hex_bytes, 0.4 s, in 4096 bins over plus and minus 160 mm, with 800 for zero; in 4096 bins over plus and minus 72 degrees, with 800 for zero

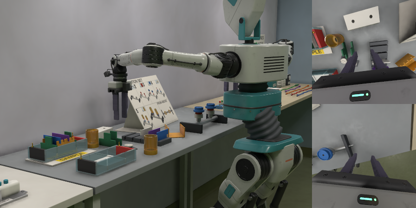R 439 353 2552, 0 100 0, 83 0 55, 56. L -165 375 2024, 0 100 -1, 51 1 86, 53. Base. Camera 1281, 0 15 99, 100 0 0

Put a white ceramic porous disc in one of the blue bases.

8037F57FF8008008009008007F98058008008009695167D28D2
